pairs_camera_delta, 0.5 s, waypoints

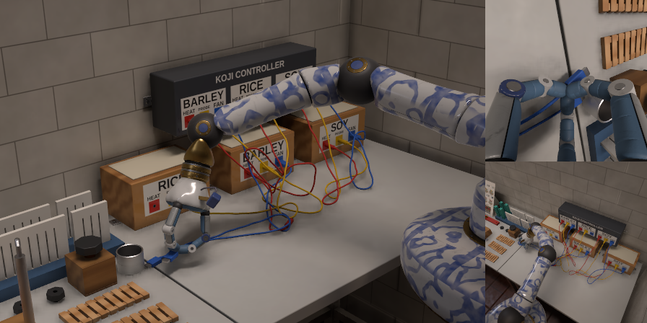R -132 181 1420, -23 97 -11, -97 -24 -9, 1, tips 0 -7 133, 7 4 130, -9 7 133. Base. Camera 1548, -1 -92 -38

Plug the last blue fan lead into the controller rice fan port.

position x=+0 y=-8 z=-2 rotation rx=-0.3 ry=+2.6 rz=+1.5 grip=-1 thumb thumb_x=+0 thumb_y=+8 thumb_z=-5 index index_x=-6 index_y=-4 index_z=-4 middle middle_x=+9 middle_y=-7 middle_z=-7 | base forward=+0 left=+0 turn_left=+0.0
